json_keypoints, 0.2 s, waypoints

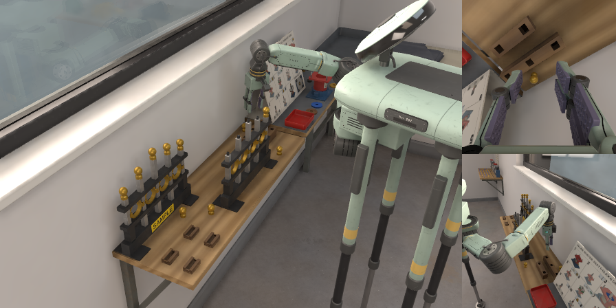R 694 -39 180, 13 -5 -99, 34 94 0, 46. Base. Camera -439 1330 1096, 57 -62 -55, -74 -68 0
{"arm": {"points": [678.9, -33.4, 299.0, 682.9, -70.0, 180.2, 705.4, -8.4, 180.1]}, "base": [0.0, 0.0, 0.000]}

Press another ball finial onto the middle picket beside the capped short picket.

{"arm": {"points": [698.2, -47.4, 274.8, 709.4, -82.9, 156.1, 722.0, -18.5, 156.2]}, "base": [-0.1, 0.0, 0.000]}
